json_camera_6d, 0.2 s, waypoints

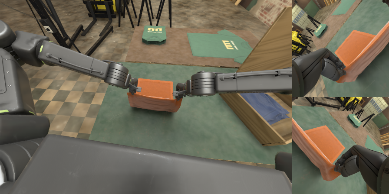R 166 1 507, 0 64 77, -3 -77 64, 0, tips 13 29 104, 18 41 105, 3 39 105, -10 38 102, -23 39 92. L -64 -27 524, -4 64 77, -30 73 -62, 0, tips 12 -28 103, 18 -38 104, 3 -38 105, -10 -38 102, -23 -68 92. Base. Head 8 58. Camera 637, 0 -53 -85
{"right": {"position": [0.166, 0.001, 0.507], "rotation": [-0.999, 0.027, -0.019, -0.033, -0.766, 0.642], "gripper": 0.000, "thumb": [0.013, 0.029, 0.104], "index": [0.018, 0.041, 0.105], "middle": [0.003, 0.039, 0.105], "ring": [-0.010, 0.038, 0.102], "little": [-0.023, 0.039, 0.092]}, "left": {"position": [-0.064, -0.027, 0.524], "rotation": [0.952, 0.259, -0.165, -0.305, 0.727, -0.616], "gripper": 0.000, "thumb": [0.012, -0.028, 0.103], "index": [0.018, -0.038, 0.104], "middle": [0.003, -0.038, 0.105], "ring": [-0.010, -0.038, 0.102], "little": [-0.023, -0.068, 0.092]}, "base": [0.000, 0.000, 0.000], "head": [0.139, 1.011]}

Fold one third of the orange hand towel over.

{"right": {"position": [0.163, 0.029, 0.516], "rotation": [-0.999, 0.028, -0.020, -0.034, -0.778, 0.627], "gripper": 0.000, "thumb": [0.020, 0.071, 0.074], "index": [0.014, 0.014, 0.089], "middle": [0.005, 0.025, 0.096], "ring": [-0.010, 0.039, 0.102], "little": [-0.023, 0.039, 0.092]}, "left": {"position": [-0.069, 0.001, 0.533], "rotation": [0.951, 0.260, -0.165, -0.306, 0.737, -0.602], "gripper": 0.000, "thumb": [0.019, -0.069, 0.075], "index": [0.014, -0.015, 0.089], "middle": [0.005, -0.025, 0.096], "ring": [-0.010, -0.039, 0.102], "little": [-0.023, -0.069, 0.092]}, "base": [-0.001, 0.000, 0.000], "head": [0.138, 1.011]}
